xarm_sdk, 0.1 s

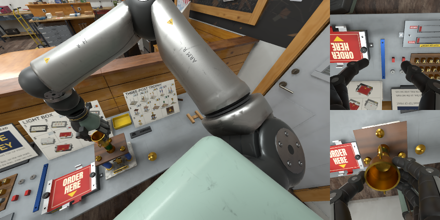R 489 28 334, 0 -1 -100, -32 -95 1, 51, tips 0 -39 144, 23 21 147, 0 29 146, -23 19 147. L 513 499 262, 0 0 -100, 33 94 0, 55, tips 0 37 145, 23 -102 129, 0 -36 147, -23 -103 129. Base. Camera 117 -48 785, 51 -42 -75, -63 -77 0
right.set_servo_cartesian([489.4, 28.0, 334.4, 179.5, 0.1, -18.7])
right.set_gripper_position(341)
right.move_thumb(0.0, -38.8, 144.5)
right.move_index(23.0, 21.0, 147.1)
right.move_middle(0.0, 29.5, 146.5)
right.move_ring(-23.0, 19.0, 146.5)
left.set_servo_cartesian([513.0, 499.3, 262.1, -179.8, -0.2, 160.5])
left.set_gripper_position(373)
left.move_thumb(0.0, 37.3, 144.5)
left.move_index(23.0, -102.1, 129.3)
left.move_middle(0.0, -35.8, 146.7)
left.move_ring(-23.0, -103.0, 128.6)
base.move(0.0, 0.0, 0.0)

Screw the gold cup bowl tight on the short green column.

right.set_servo_cartesian([489.2, 30.9, 334.6, 180.0, 0.5, -40.2])
right.set_gripper_position(243)
right.move_thumb(0.0, -7.8, 135.6)
right.move_index(23.0, 0.2, 140.0)
right.move_middle(0.0, 9.7, 141.7)
right.move_ring(-23.0, 0.0, 139.7)
left.set_servo_cartesian([513.1, 499.9, 261.6, -179.8, -0.2, 160.5])
left.set_gripper_position(376)
left.move_thumb(0.0, 37.7, 144.5)
left.move_index(23.0, -101.4, 129.8)
left.move_middle(0.0, -36.3, 146.7)
left.move_ring(-23.0, -102.4, 128.9)
base.move(0.1, 0.0, 0.0)
